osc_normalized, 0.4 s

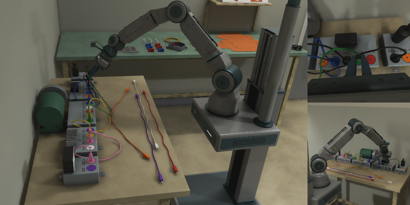R 672 -329 911, 62 -2 -78, -1 -100 2, 11. Base. Camera 715 1209 1580, -22 -85 -48, -97 22 5

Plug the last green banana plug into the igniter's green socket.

[0.011, 0.000, -0.067, 0.021, -0.028, -0.021, 1.00, 0.000, 0.000, 0.000]
